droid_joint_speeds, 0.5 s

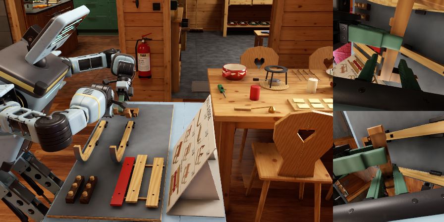R joints 126 40 -89 121 -77 47 -101, 422 3 158, 1 70 -71, -1 -71 -70, 19. L joints 121 39 -85 112 109 -53 68, 467 7 159, -1 -71 -70, 0 70 -71, 44. Torso joints 359. Base. Camera 746 -1314 777, -5 91 -42, 100 5 -1

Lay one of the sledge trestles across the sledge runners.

[0.31, -0.08, -0.15, 0.00, 0.05, 0.60, 0.14, 1.00, 0.12, 0.25, 0.05, 0.12, 0.11, -0.33, -0.05, 0.60, -0.001, 0.000, 0.000, 0.000]
